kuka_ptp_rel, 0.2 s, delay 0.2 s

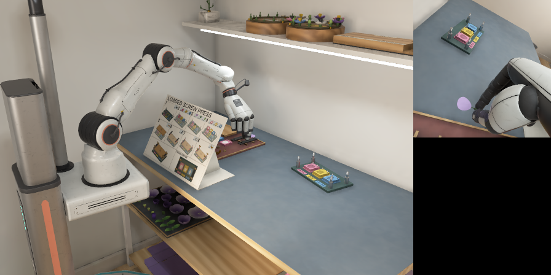R joints -18 48 68 -63 92 102, 741 76 86, 12 1 -99, -12 -99 -3, 0, tips 21 58 176, 23 78 178, 9 64 89, -14 60 80, -31 60 72. Torso joints 516. Base. Camera -299 -1318 799, 47 79 -38, 86 -52 -1

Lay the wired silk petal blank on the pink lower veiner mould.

PTP_REL {A1 3.93, A2 0.63, A3 -1.72, A4 0.19, A5 -1.65, A6 -2.75}
